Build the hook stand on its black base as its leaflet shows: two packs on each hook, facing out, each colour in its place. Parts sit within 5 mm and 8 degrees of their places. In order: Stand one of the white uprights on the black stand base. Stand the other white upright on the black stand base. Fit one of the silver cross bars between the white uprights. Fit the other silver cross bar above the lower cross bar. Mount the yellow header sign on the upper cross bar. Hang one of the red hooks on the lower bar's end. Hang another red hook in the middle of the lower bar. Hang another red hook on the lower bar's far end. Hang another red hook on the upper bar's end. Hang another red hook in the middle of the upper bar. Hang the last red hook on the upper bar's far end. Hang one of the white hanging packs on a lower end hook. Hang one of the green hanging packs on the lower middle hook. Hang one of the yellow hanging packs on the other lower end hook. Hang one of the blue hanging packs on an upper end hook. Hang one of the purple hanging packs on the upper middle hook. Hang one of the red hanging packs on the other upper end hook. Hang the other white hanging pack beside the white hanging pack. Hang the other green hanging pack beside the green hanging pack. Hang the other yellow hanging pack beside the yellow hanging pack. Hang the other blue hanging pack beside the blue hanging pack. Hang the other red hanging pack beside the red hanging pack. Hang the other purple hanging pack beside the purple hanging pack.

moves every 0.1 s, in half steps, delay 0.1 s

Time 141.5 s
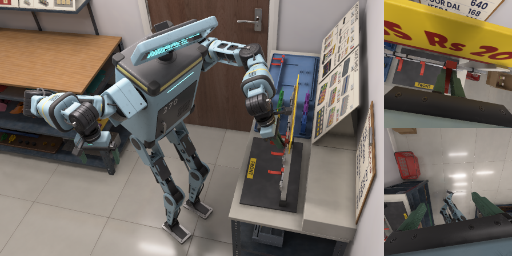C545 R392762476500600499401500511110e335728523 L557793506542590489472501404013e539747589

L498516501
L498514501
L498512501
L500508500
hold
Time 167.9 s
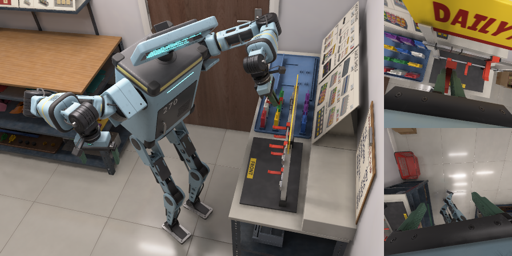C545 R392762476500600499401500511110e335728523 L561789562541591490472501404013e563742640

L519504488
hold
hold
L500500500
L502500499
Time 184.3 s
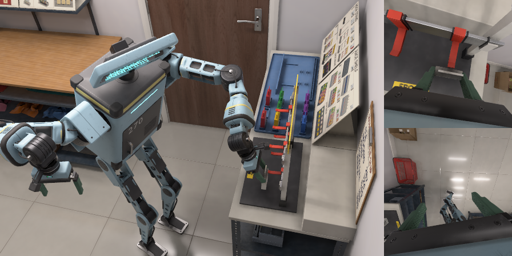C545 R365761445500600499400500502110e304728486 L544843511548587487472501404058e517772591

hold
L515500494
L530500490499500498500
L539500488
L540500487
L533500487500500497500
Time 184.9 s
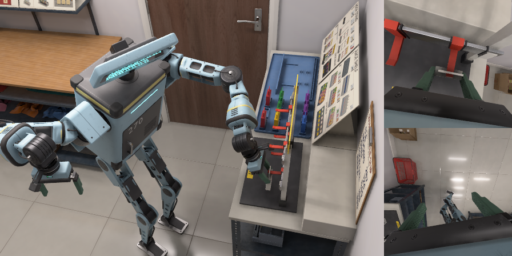C545 R365761445500600499400500502110e304728486 L549843509548587487472501404058e516773590

L526500491
L518500494
L514502495
L508506497
L504506499
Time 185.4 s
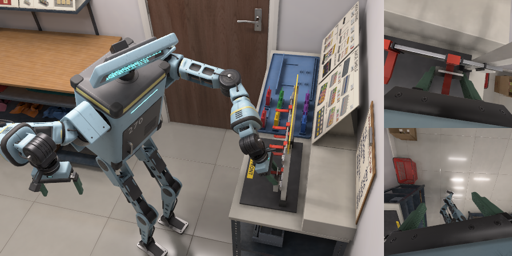C545 R365761445500600499400500502110e304728486 L556843507549586487472501404058e515775586

L503504500
hold
hold
L500500500500500500512
hold
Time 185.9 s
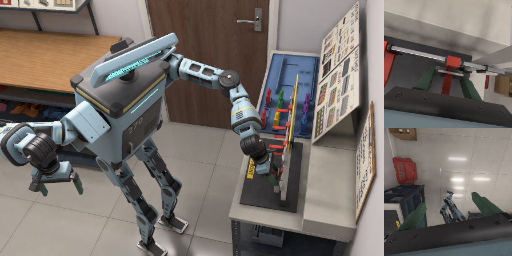C545 R365761445500600499400500502110e304728486 L556844507549586487472501404058e514776586

hold
hold
hold
hold
L479484506
L455468514e513468520
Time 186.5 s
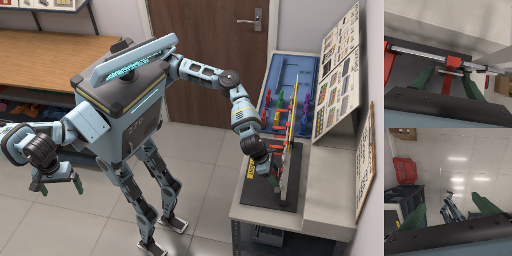C545 R365761445500600499400500502110e304728486 L556844507549586487472501404070e514776586

L433464521e515462526
L418472527e512470526
L421482532e512478526
L438486537
L468492554
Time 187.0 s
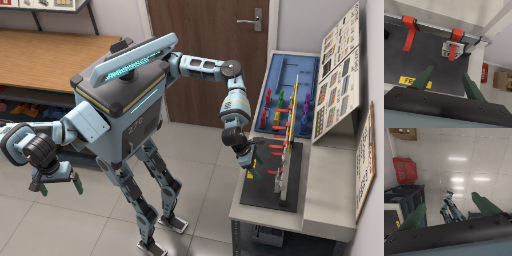C545 R365762445500600499400500502110e304728486 L537836513550586487472501404070e518768593

L499488571
L521490587e523486583
L533492596e520484595
L538492599500502500500e515488602
L536492601e509492604
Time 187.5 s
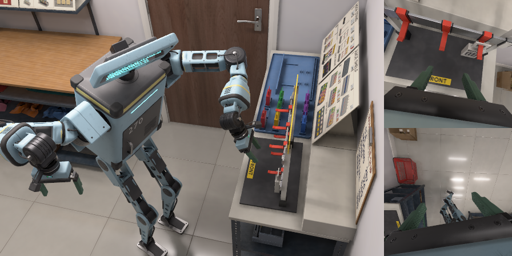C545 R365761445500600499400500502110e304728486 L539834535549586487472501404070e523765612

L537492602e501494607
L537492602e494496608
L537490602e486496604
L536492601501500502500
L538488599
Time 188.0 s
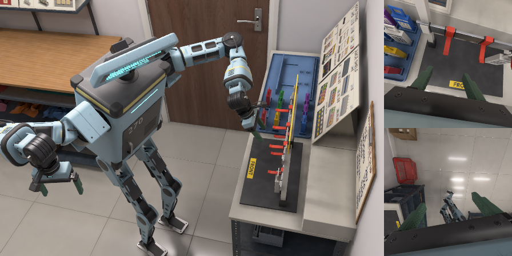C545 R365762445500600499400500502110e304728486 L547832560549586486471501404070e522763641

L535492602501500502500
L533492600
L533494603
L531500604
L530502603
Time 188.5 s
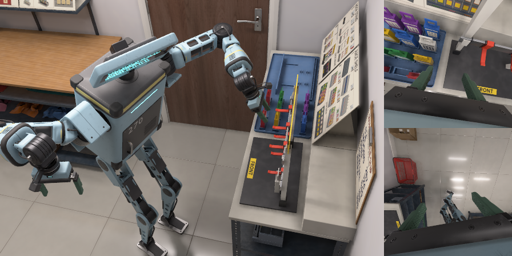C545 R365761445500600499400500502110e304728486 L556829587548587486471500404070e512766668

L530504605
L530504605501502502500
L530506605
L529506604
L529506604e446516541
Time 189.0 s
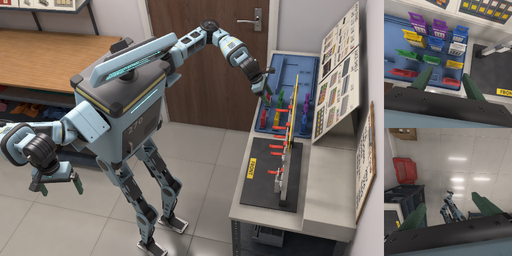C545 R365761445500600499400500502110e304728486 L564831618547587485470500405070e497770687

L530506603e449518536
L529508598e458518527
L529512591502500499500
L531526567
L533540543
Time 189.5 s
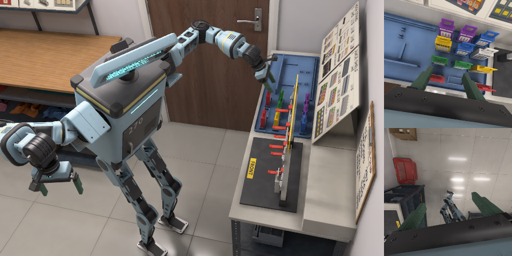C545 R365761445500600499400500502110e304728486 L572833644547587485469500405070e485774696

L529540518
L521534501
L510518497
hold
hold
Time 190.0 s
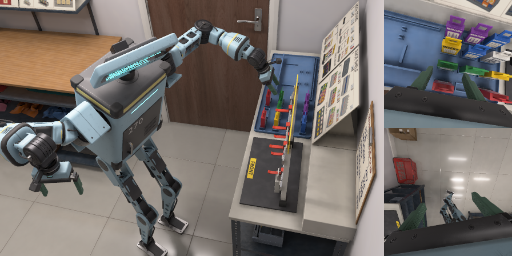C545 R365761445500600499400500502110e304728486 L577841647547587485469500405070e488773694

hold
L510518497
L519534495499498498500
L522542493
L521540491
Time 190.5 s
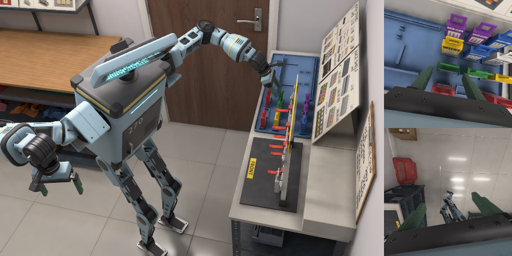C545 R365761445500600499400500502110e304728486 L580846647548587485470500404070e490773692

L518534491
L514526495498500501500
L509516498
hold
hold
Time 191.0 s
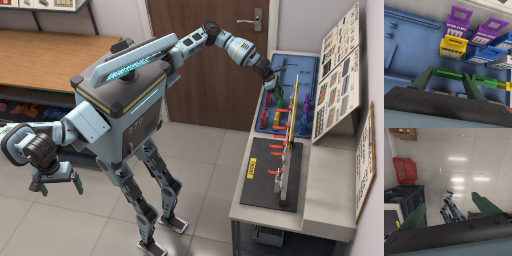C545 R365761445500600499400500502110e304728486 L584853646547587485470499404070e496772687

L498498501502500499496
hold
L500500500500500500496
hold
L500500500500500500496
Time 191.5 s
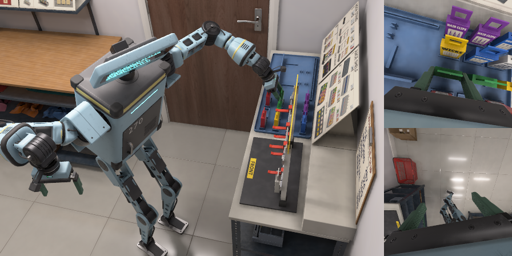C545 R365761445500600499400500502110e304728486 L583853646548587485470500404062e496772687

hold
L500500500500500500496
hold
L500500500500500500496
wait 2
L500472500
L500440500
L498412501
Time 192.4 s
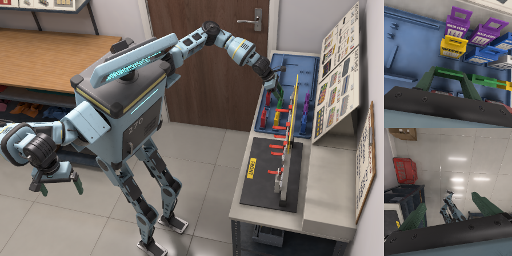C545 R365761445500600499400500502110e304728486 L584851646548587485471500404058e496772688

L497398500
L495398494
L492408483
L483436465
L476462445
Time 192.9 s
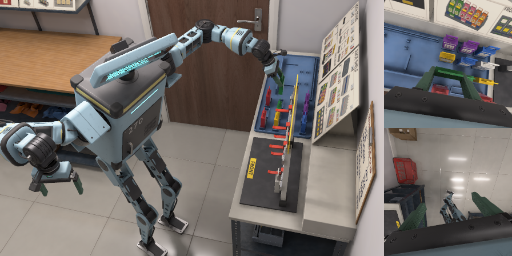C545 R365761445500600499400500502110e304728486 L582826644548586485470500405058e491771692

L466482423
L457492404
L453498398
L454498397
L457502400e541484461
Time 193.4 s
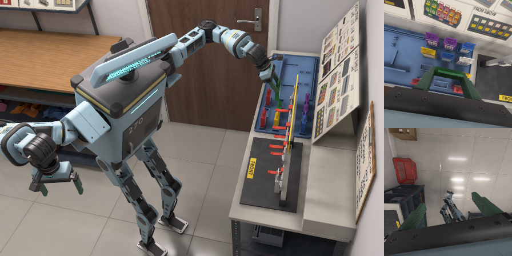C545 R365761445500600499400500502110e304728486 L573820623548587485470500404058e496770688

L455506398e548476451
L459510396
L460518397
L460520397500498500500
L460526397
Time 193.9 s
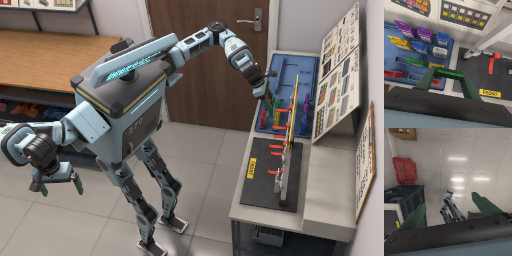C545 R365762445500600499400500502110e304728486 L563822598548587486470501404058e508765674

L461530399e545488413
L459532400e540490407
L459532403e535498403
L457534404e529506400
L456534403e523510395
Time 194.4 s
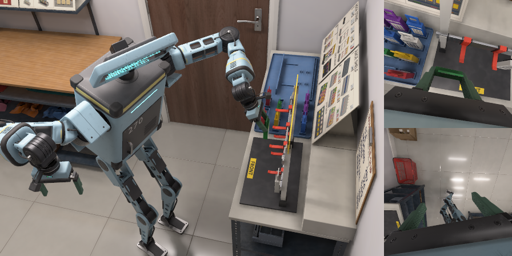C545 R365761445500600499400500502110e304728486 L552830568548587487472501404058e520763649

L457532404e515512398
L463530415e508516408
L474526427e502516420
L502522440e498514438
L528518451e497514452
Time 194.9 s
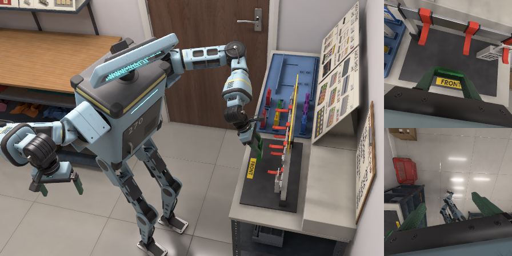C545 R365762445500600499400500502110e304728486 L543838546548587487472502404058e524766623

L538514464e497512467
L535508476e499508478
L519504488e500504490
hold
L500498500499498498500
